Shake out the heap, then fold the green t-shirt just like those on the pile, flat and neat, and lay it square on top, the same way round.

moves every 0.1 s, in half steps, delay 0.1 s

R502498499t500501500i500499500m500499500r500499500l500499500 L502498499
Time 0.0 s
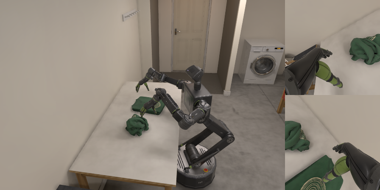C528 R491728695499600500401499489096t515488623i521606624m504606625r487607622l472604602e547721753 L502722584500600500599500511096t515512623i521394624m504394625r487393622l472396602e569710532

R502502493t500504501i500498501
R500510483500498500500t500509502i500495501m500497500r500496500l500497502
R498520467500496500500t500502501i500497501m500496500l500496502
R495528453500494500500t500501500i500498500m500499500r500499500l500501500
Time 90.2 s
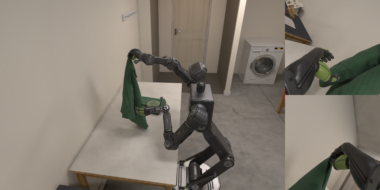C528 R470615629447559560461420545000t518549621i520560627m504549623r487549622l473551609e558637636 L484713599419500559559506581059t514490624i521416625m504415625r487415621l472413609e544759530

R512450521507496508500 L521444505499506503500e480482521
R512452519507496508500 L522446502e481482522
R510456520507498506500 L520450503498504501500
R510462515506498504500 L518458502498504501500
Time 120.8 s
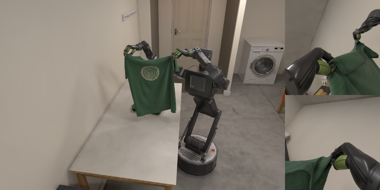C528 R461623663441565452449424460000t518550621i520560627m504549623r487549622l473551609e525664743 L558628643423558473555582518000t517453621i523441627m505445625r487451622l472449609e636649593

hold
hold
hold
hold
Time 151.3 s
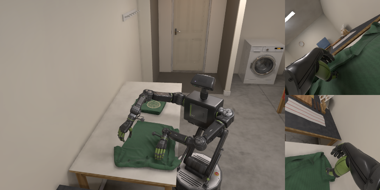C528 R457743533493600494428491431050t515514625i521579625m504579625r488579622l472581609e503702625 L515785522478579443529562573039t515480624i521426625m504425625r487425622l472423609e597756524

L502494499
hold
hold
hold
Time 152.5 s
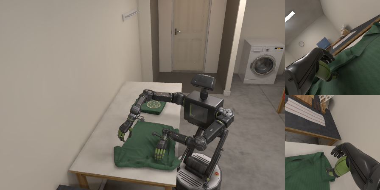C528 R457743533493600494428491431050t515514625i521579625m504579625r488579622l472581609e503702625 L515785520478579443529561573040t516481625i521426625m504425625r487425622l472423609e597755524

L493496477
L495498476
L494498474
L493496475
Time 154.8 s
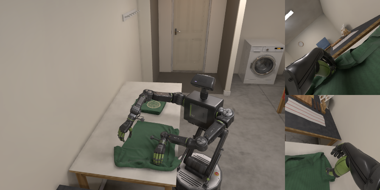C528 R457743533493600494428491431050t515514625i521579625m504579625r488579622l472581609e503702625 L511784509478579443529562573000t516457621i521443624m504441624r487442622l472439609e598754521

Lt503475487i499515494m500508497r500502500l500502500
Lt499507504i500499502m500502501r500505500l500505500
Lt499509505m500501502r500506500l500505500
Lt500508505i500501501m500501502r500506500l500506500
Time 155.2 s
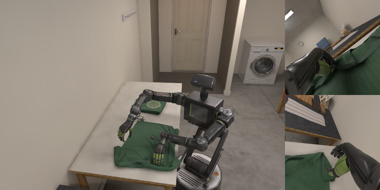C528 R457743533493600494428491431050t515514625i521579625m504579625r488579622l472581609e503702625 L511784509478579443529562573000t515452620i521443624m504445623r487444622l472442609e598754521

Lt500500502i500504501m500503501r500506500l500506500
Lt500497500i500505500m500504500r500505500l500505500
Lt500495500i500506500m500505500
Lt500495500i500507499m500505500
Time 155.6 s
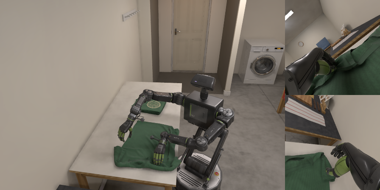C528 R457743533493600494428491431050t515514625i521579625m504579625r488579622l472581609e503702625 L511784509478579443529562573000t515458625i521446626m504447625r487452622l472450610e598754521

Li500507498m500505500
L503490497504500499500t501487495i499509497m500504498
L503480492507500497500t503470488i498516493m501509496
L502470484513500495500t506458479i497522489m501512494
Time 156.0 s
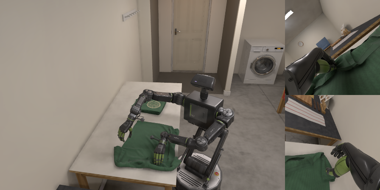C528 R457743533493600494428491431050t515514625i521579625m504579625r488579622l472581609e503702625 L511784509478580443529561574000t514458626i521450625m504451626r487453622l472451609e598754521

L501462476519500493500e501468480
L500462468522498491500e500452477
L500470461526498490500e502454478
L499482453528500489500t500501500i499501500m496498499r500496500l500498500e506454476
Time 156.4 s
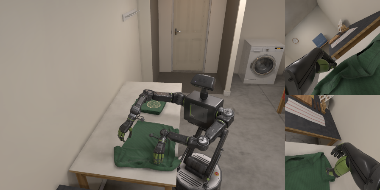C528 R457743533493600494428491431050t515514625i521579625m504579625r488579622l472581609e503702625 L510777505483587454532549581000t515454625i522449626m507451627r487453622l472451609e598747516

L500492444531500490500t499504499i500499500l501496500e505458479
L500498440531500490500e502462484
L501502442530500488500t500501498i500501499l500498500e497464493
L503510447526500490500t500497498i500502499e499476498
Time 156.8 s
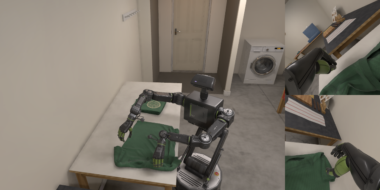C528 R457743533493600494428491431050t515514625i521579625m504579625r488579622l472581609e503702625 L510776494491596475535527590000t514457624i522448626m504449626r487450622l473448609e600738512

L505520457523500493500t501495498i500503499m500501499e496486501
L506528466519500495500e494500507
L506534472515500494500t501496499
L505532479511500496500
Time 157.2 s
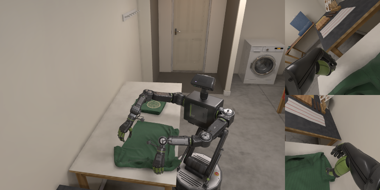C528 R457743533493600494428491431050t515514625i521579625m504579625r488579622l472581609e503702625 L510781485497600493536508593000t514457623i522449626m503449625r487449622l472447609e599734512

L505524485509500496500m501501500
L504512494
Lm501502500
hold
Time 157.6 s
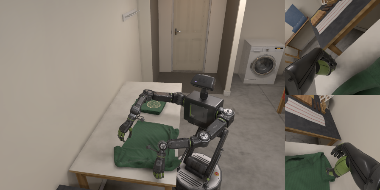C528 R457743533493600494428491431050t515514625i521579625m504579625r488579622l472581609e503702625 L511786481500600500536500593000t514457623i522449626m504449626r487449622l472447609e597736514

L504498500
hold
L503490501t501497499i500501499m500501499r500499500l500499500
L501478502t501501500i500499500m500499499r500498500l500498500
L500464506t500508501i500492501m500492501r500492500l500494500e496476501
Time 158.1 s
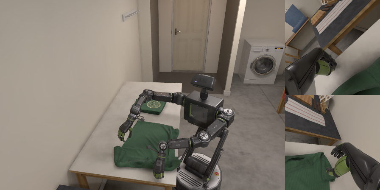C528 R457743533493600494428491431050t515514625i521579625m504579625r488579622l472581609e503702625 L511786481500600500536500593000t514457623i523449626m504449626r487449622l472447609e598736514

L501454508t500505501i500496501m500496500r500496500l500496500
L502446510t500512500i499489500m500489500r500490500l500492500
L498446518t501503500i498497499m500497499r500497500l500498500
L498454522t501510500i499490499m500489500r501491499l499489500e492470507
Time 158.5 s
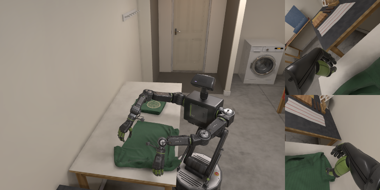C528 R457743533493600494428491431050t515514625i521579625m504579625r488579622l472581609e503702625 L510777483500600500536500593006t514464624i522442626m504443626r487442622l472441609e597731513

L497466527t501502501i499498500m500498500r500498500l500496500
L499478530501498502500t500510500i500491500m500490500r500490500l500489500
L498486535t500502500i500499500m500499500r500498500l501498500
L498490539500498500500t500510500i500491500m500490500r500490500l501490500
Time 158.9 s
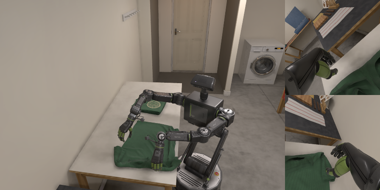C528 R457743533493600494428491431050t515514625i521579625m504579625r488579622l472581609e503703625 L509770489500600500536500593022t515472625i521435626m504435625r487435622l472433610e596726514

L495492549t500501500i500499500m500499500r500499500l501499500
L494492556500498500500t500509500i500490500m500490500r500490500l500490500
L494494558t500501500i500499500m500499500r500499500l500499500
L494494558500498500500t500509500i500491500m500491500r500491500l500491499e483494522
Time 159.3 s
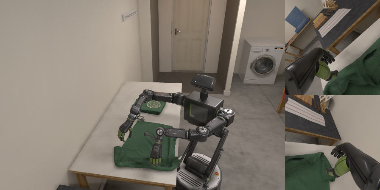C528 R457743533493600494428491431050t515514625i521579625m504579625r488579622l472581609e503703625 L507768499500600500534500594035t515478625i521428626m504428626r487428622l473426610e594726517

Re499500498 L496496555t500501500i500499500m500500499r500499500l500500499e483484524
L498496546500498500500t500507500i500493500m500494500r500493500l500493500e488486520
L500498532m500496500
L501498519l500496500
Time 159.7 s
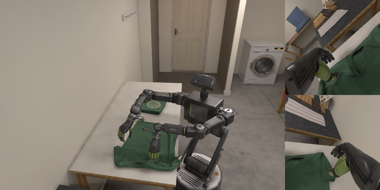C528 R457743533493600494428491431050t515514625i521579625m504579625r488579622l472581609e503702625 L506768511500600499533501594046t515484625i521422626m504423625r487422622l472420609e591723521

L503498507
hold
hold
L501504504
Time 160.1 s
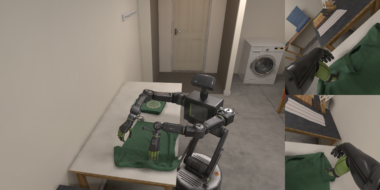C528 R457743533493600494428491431050t515514625i521579625m504579625r488579622l472581609e503702625 L506768513500600500533500594054t515488625i521418626m504418625r487418622l472416609e591723522

L496510506500498500500
L493518509498498501500
L492524512496498501500
L494530511496496501500
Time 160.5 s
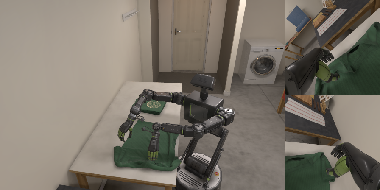C528 R457743533493600494428491431050t515514625i521579625m504579625r488579622l472581609e503702625 L504771515500600499532501595054t515488625i521418626m504418625r487418622l472416609e589725524

L495534508i500501500
L498538505498498501500
L501536502
L503534501
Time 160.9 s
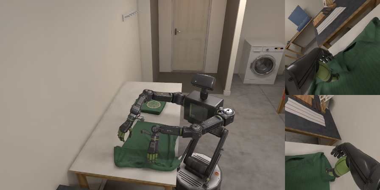C528 R457743533493600494428491431050t515514625i521579625m504579625r488579622l472581609e503702625 L502779516499600497530503595054t515488625i521419626m504418625r487418622l472416609e587729528

L504530500
L504522500
L504514500
L504506500
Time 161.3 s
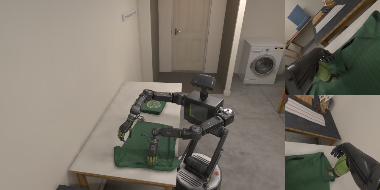C528 R457743533493600494428491431050t515514625i521579625m504579625r488579622l472581609e503702625 L502786516499600497530503595054t515488625i521419626m504418625r487418622l472416609e587733529

hold
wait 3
L502500499
L502504499
L503506501
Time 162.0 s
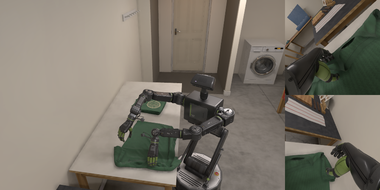C528 R457743533493600494428491431050t515514625i521579625m504579625r488579622l472581609e503702625 L502787516499600497530503595054t515488625i521419626m504418625r487418622l472416609e587734529

L504506500
L504506500
L504506500
L503508501
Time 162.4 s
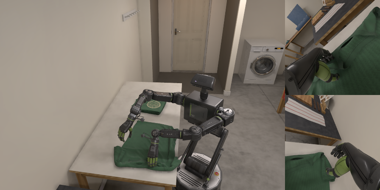C528 R457743533493600494428491431050t515514625i521579625m504579625r488579622l472581609e503702625 L502788516499600497530503595054t515488625i521419626m504418625r487418622l472416609e587735529

L504498500i500499500
L504496500
Lm500501500
Li500499499
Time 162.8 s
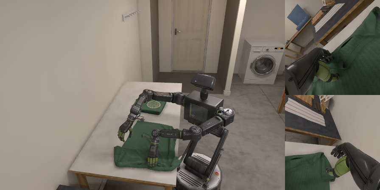C528 R457743533493600494428491431050t515514625i521579625m504579625r488579622l472581609e503702625 L502789516499600497530503595054t515488625i521419626m504418625r487418622l472416609e587735529

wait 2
L501498497t500498500i500502500m500502500r500502500l500502500
Lt501491499i500505500r500506500l500506500
L503498497t502477496i500511499m500506499r500506500l500506500
L503498497t503465491i499518498m500510498r500506500l500505500
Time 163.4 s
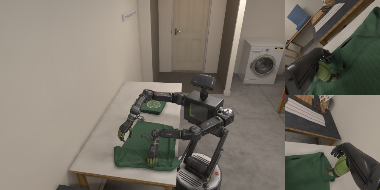C528 R457743533493600494428491431050t515514625i521579625m504579625r488579622l472581609e503702625 L502789516499600497530503595050t515486625i521421625m504420625r487420622l472418609e587735529

L503498497t503469490i499518497m500512498r500506500l500505500
L501498497t501484495m500510499r500508500l500508500
L501498497t499501502i500505500m500507500r500510500l500510500
L503496497t499507504i500502500
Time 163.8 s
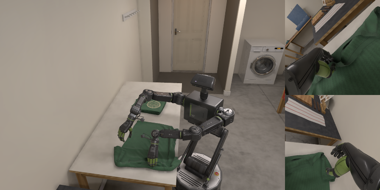C528 R457743533493600494428491431050t515514625i521579625m504579625r488579622l472581609e503702625 L502789515499600497530503595003t518453617i520438623m504432623r487428622l472426609e587735530

L503496497t499510504i501499501m500500501r500502500l500502500
L502498495t499514504i501495501m500497501r500498500l500498500
Lt498516504i501492502m500495501r500495500l500495500
L501498497t499510503i500495502m500498501r500498500l500498500
